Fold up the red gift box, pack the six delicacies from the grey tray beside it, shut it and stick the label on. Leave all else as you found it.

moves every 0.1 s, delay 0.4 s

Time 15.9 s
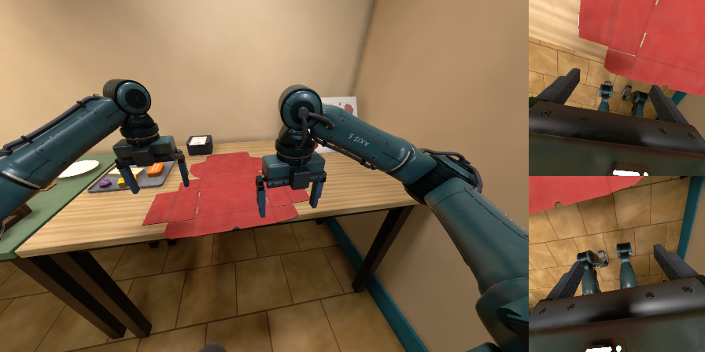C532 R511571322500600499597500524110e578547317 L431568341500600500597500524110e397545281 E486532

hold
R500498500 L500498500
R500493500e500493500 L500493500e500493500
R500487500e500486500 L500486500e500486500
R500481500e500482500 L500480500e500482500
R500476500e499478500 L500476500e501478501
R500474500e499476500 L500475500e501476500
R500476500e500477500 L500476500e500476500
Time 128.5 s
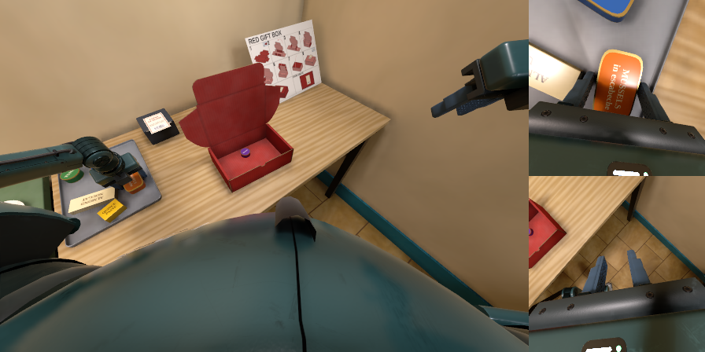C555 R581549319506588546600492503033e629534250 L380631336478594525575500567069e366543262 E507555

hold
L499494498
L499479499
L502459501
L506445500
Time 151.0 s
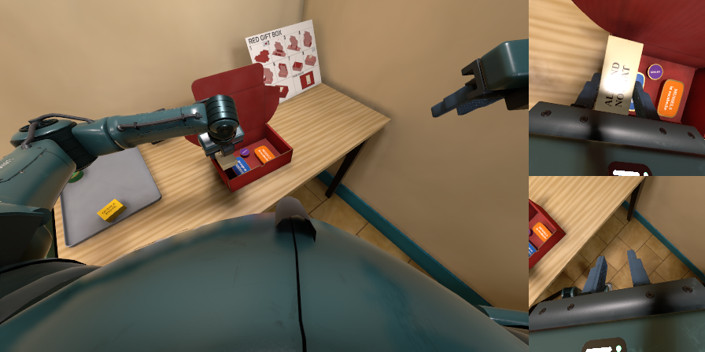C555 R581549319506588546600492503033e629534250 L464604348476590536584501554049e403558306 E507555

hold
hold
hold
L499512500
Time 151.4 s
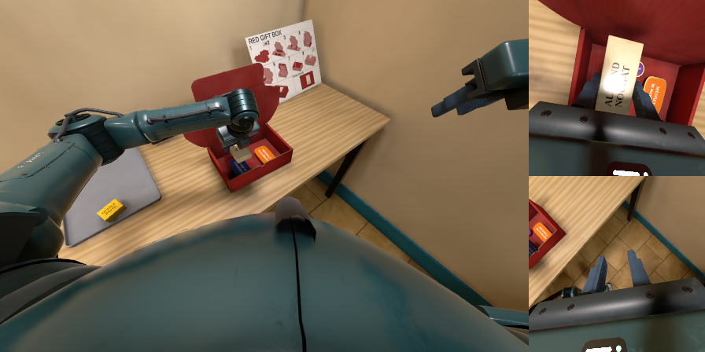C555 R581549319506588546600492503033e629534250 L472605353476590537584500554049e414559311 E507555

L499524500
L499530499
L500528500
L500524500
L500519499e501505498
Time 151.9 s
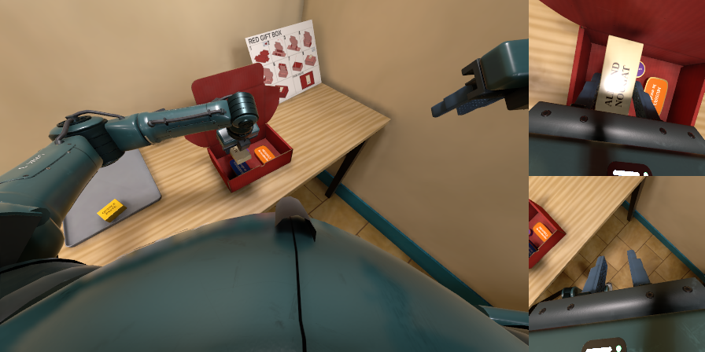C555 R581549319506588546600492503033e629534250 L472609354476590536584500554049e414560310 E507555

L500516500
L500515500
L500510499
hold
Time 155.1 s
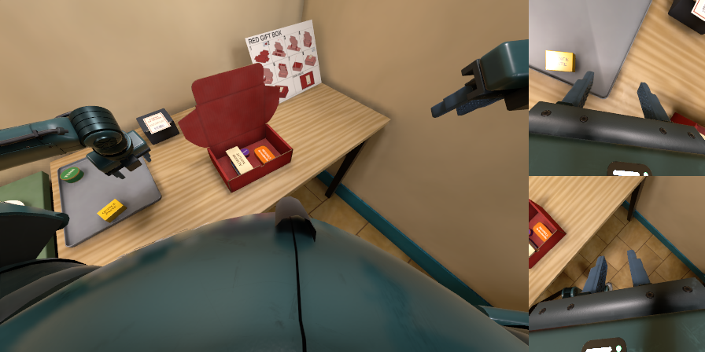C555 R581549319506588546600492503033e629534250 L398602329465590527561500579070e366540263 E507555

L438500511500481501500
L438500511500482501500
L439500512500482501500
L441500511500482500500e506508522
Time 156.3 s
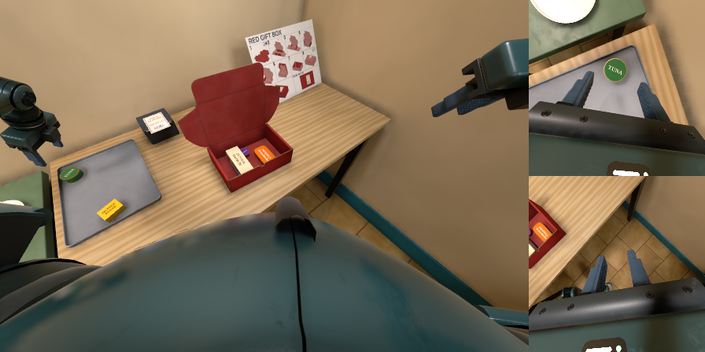C555 R581549319506588546600492503033e629534250 L330602341457590498495500600070e369542270 E507555

L484542499
L487540499
L492531499
L498522500
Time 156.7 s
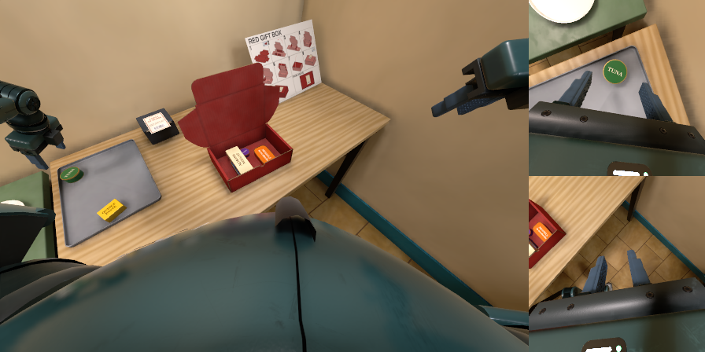C555 R581549319506588546600492503033e629534250 L328607341456590498495500600080e369542270 E507555

L500518500
L501517500
L500510500
hold
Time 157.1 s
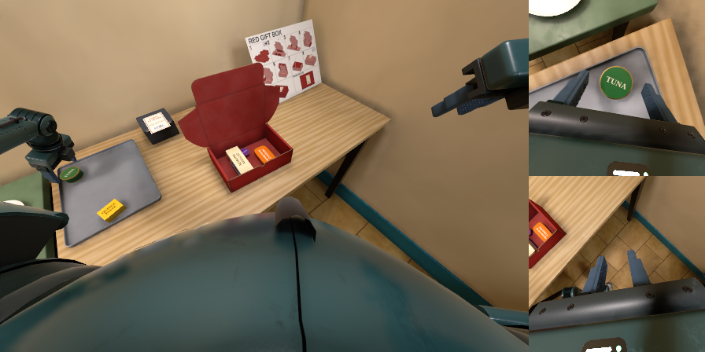C555 R581549319506588546600492503033e629534250 L324622341456590498495500600084e372549275 E507555

hold
L499491500
L498484500
L494488499
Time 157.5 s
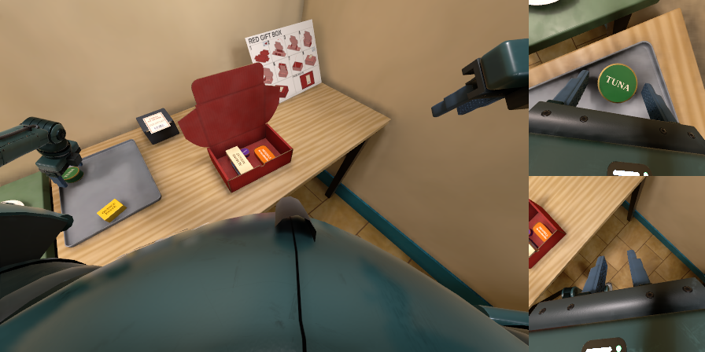C555 R581549319506588546600492503033e629534250 L324628341456590498495500600084e374552277 E507555

L491497499
L493508499
L497515500
L500512500
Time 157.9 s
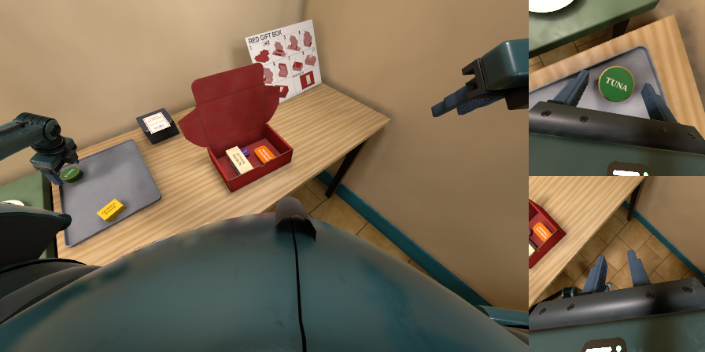C555 R581549319506588546600492503033e629534250 L323624341456590498495500600084e373550276 E507555

hold
hold
hold
L500500500500500500464
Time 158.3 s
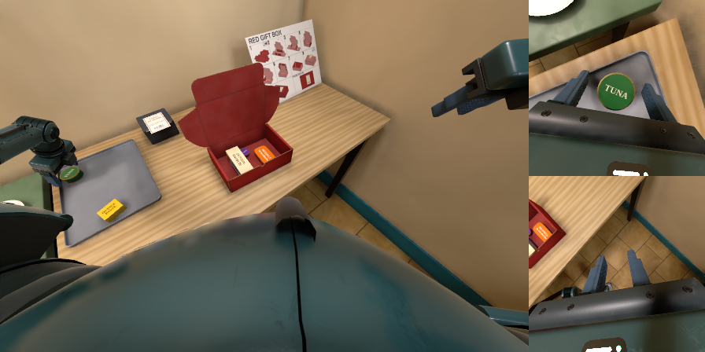C555 R581549319506588546600492503033e629534250 L321627341456590498495500600084e374552277 E507555

hold
hold
hold
hold
hold
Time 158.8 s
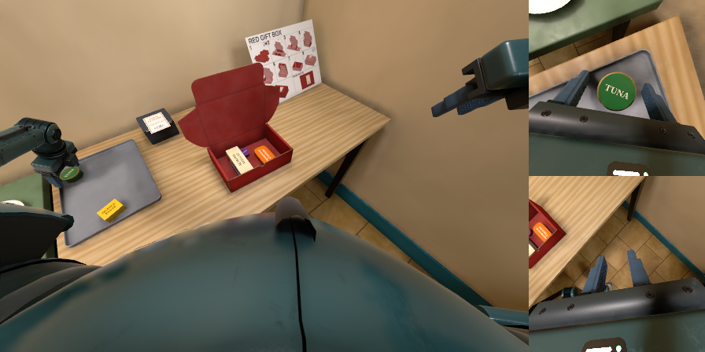C555 R581549319506588546600492503033e629534250 L321628341456590498495500600080e374552278 E507555

L500498500
L500484500
L501468500
L507453499
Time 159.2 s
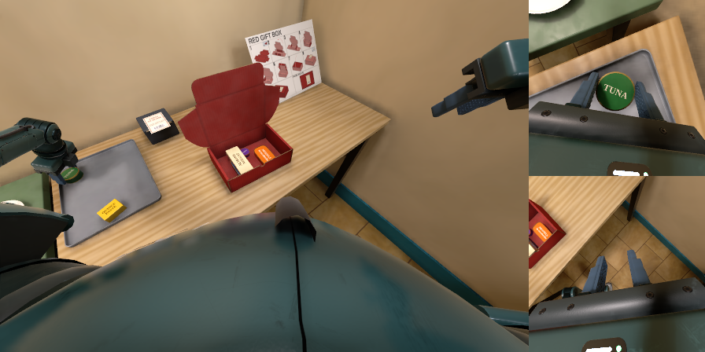C555 R581549319506588546600492503033e629534250 L321628341456590498495500600056e374552278 E507555

L516447498500501500500
L532457496500508500500
L547472494500515499500
L556486492499518499500
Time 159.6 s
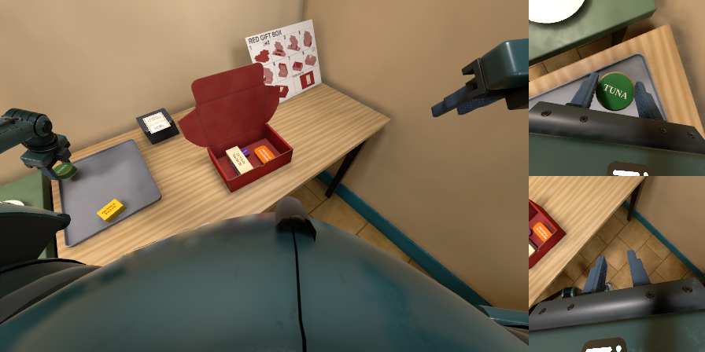C555 R581549319506588546600492503033e629534250 L322619340456590498495500600056e372549275 E507555

L561496491499518499500
L563500491500517500500
L564501490500517499500
L564501490499517499500
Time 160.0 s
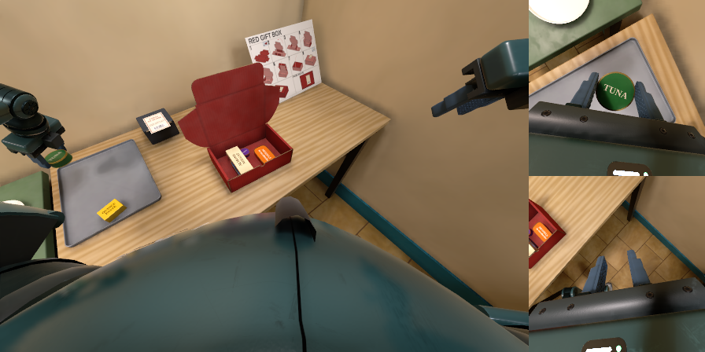C555 R581549319506588546600492503033e629534250 L337602338456590505510499599056e366540263 E507555

L564502490499517499500
L565502491500517499500
L565501490500517499500
L565501490499518500500
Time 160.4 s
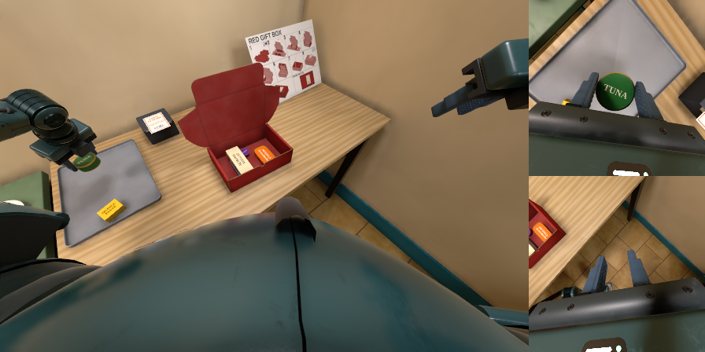C555 R581549319506588546600492503033e629534250 L364601334459590516536500593056e364536256 E507555

L563501490499517500500e505510522
L564501490500517499500
L564500492500517499500
L564501496499517500500
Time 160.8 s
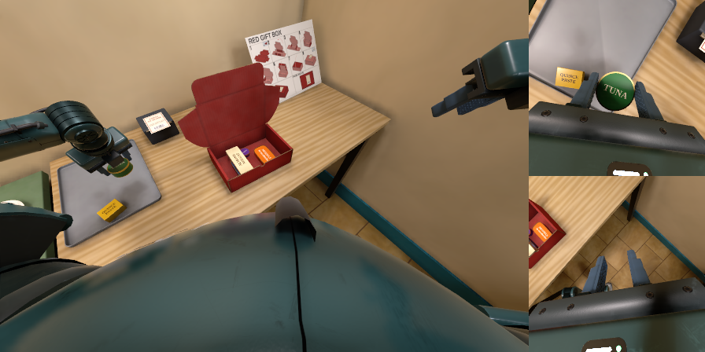C555 R581549319506588546600492503033e629534250 L392602329464590526558500581056e365537257 E507555

L563501503500516500500e526523546
L562501513500510499500e534521552
L559502521
L556503528
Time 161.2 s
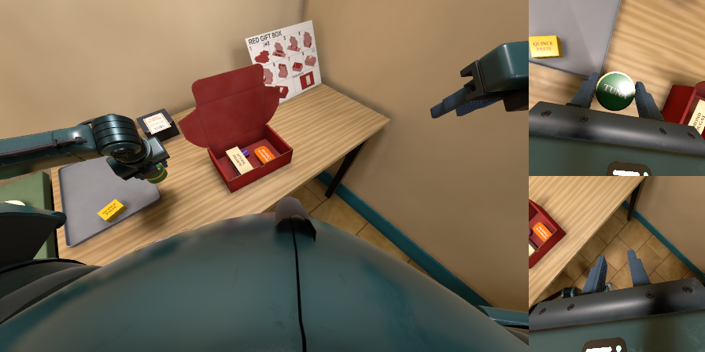C555 R581550319506588546600492503033e629534250 L419603326472590534577500564056e369544269 E507555

L554502532
L553502534
L552502535
L552502535e553502527
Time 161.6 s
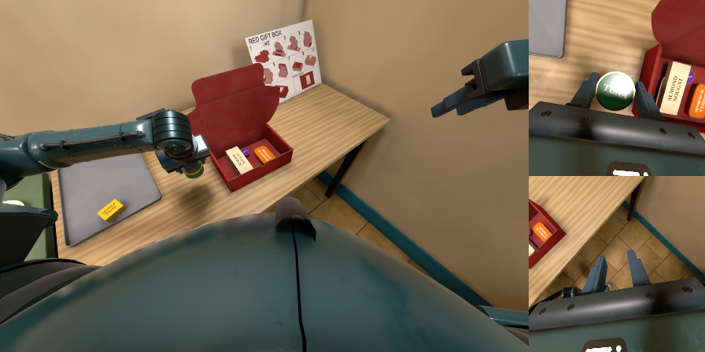C555 R581549319506588546600492503033e629534250 L445603332476590536584500554056e383553290 E507555

L551503535e554498523
L551502536
L551502535
L542502529
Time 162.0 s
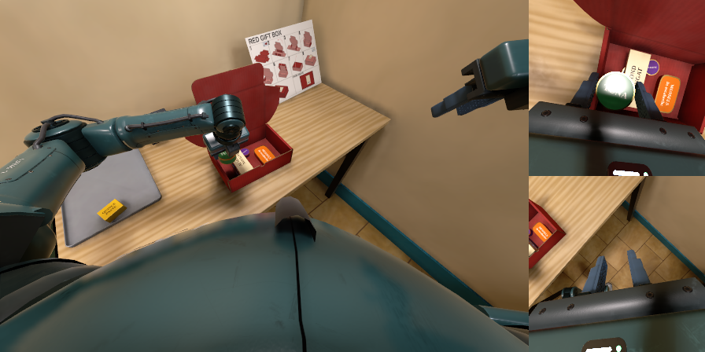C555 R581549319506588546600492503033e629534250 L468604347476590536584501554056e406559307 E507555

L530501521
L515501512
L505500505
hold
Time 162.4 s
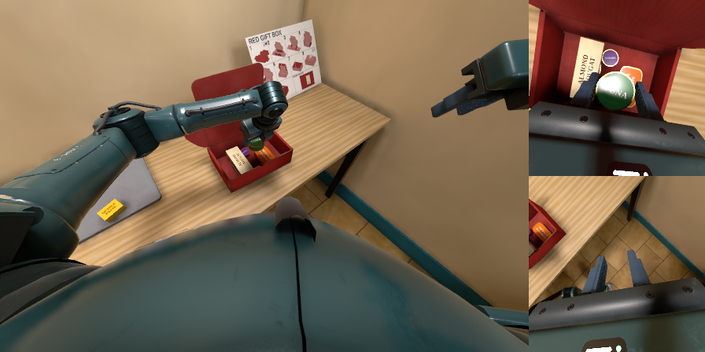C555 R581549319506588546600492503033e629534250 L491605362476590536584501554056e431558315 E507555

hold
L499521501
L499539501
L499536500e502513495
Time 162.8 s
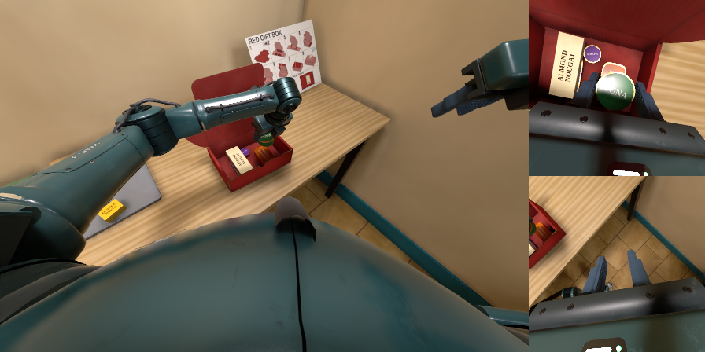C555 R581549319506588546600492503033e629534250 L497605366477590537584500554056e441558316 E507555

L499522500
L500517499
L500516499
L500510500
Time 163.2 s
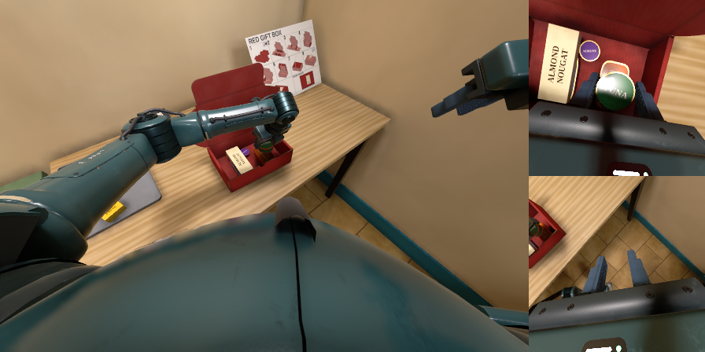C555 R581549319506588546600492503033e629534250 L496616366476590537584500554056e441562315 E507555

hold
hold
hold
L500502500500500500521
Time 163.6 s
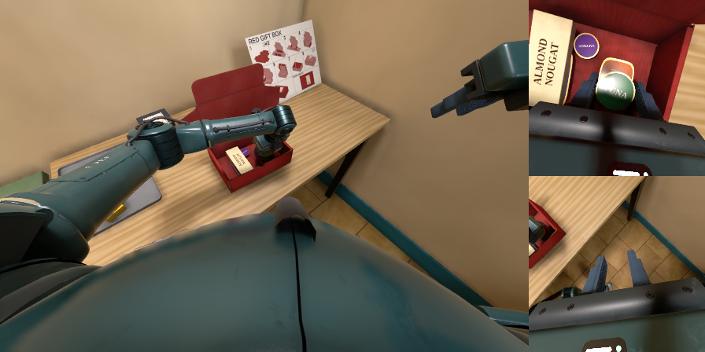C555 R581550319506588546600492503033e629534250 L496623366476590537584500554056e442565313 E507555

hold
hold
hold
hold
hold
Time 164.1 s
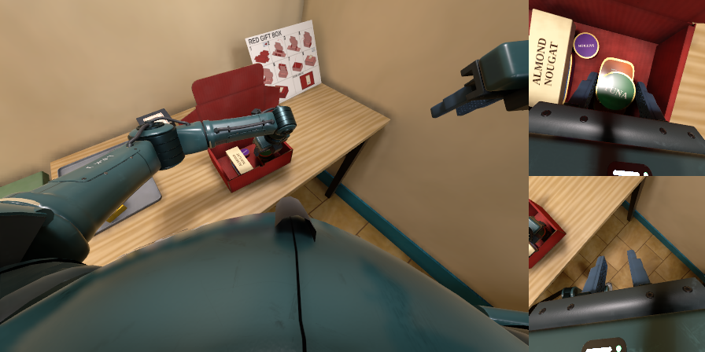C555 R581550319506588546600492503033e629534250 L496623366476590537584500554064e442565313 E507555

L500491500
L500477500
L494464496
L482458488e473481506
L468465480e460486502
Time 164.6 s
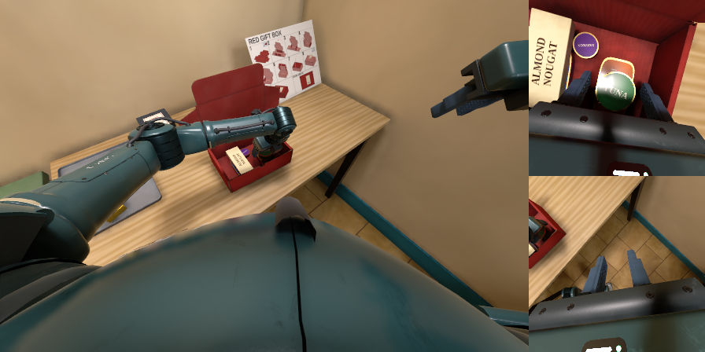C555 R581550319506588546600492503033e629534250 L496623366476590537584500554077e442565313 E507555

L456481472e450496494
L450493467e445501487
L448497465e445501482
L448498465e446499478
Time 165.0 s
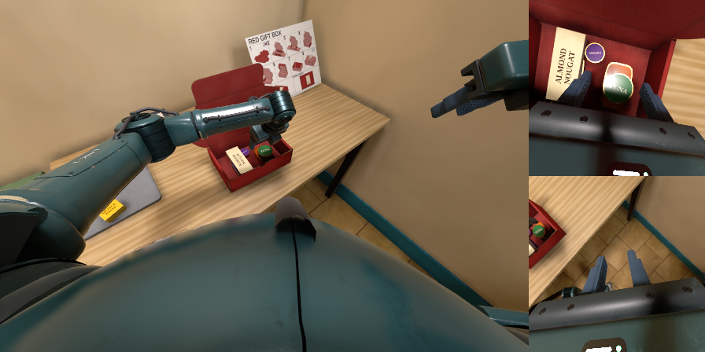C555 R581550319506588546600492503033e629534250 L491607363477590538584499554077e431558315 E507555

L448499466e447495474
L448499466
L448499465
L448499465
